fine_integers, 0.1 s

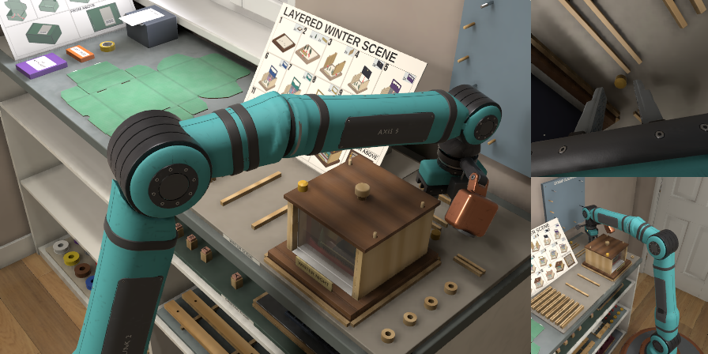R 762 33 59, -8 2 -100, 97 -23 -9, 38. Base. Camera 61 -754 875, 33 74 -58, 91 -40 -1
76159,3262,5889,-24078,-19055,787,3760,0,0,0

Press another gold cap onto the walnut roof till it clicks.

76115,3222,5314,-24079,-19055,784,3760,11,-4,0
